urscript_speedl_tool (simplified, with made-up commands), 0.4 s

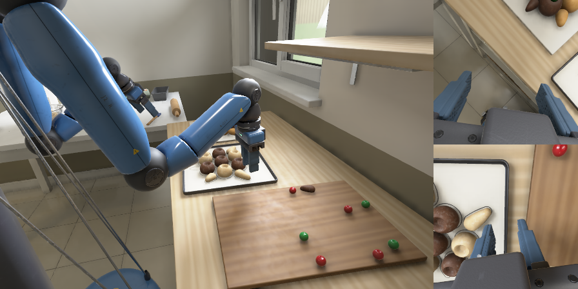R 81 375 639, 5 100 4, 34 2 -94, 34. L -310 286 972, 35 85 39, 74 0 -67, 94. Base. Camera 459, -3 43 90, 100 6 0

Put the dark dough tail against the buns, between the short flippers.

right: speedl(in_tool([0.182, 0.130, 0.018, -0.06, -0.14, 0.83]), a=5)
right: rq_move(162)
left: speedl(in_tool([0.000, 0.000, 0.000, 0.00, 0.00, 0.00]), a=5)
left: rq_move(0)
set_base([0.000, 0.000, 0.000])
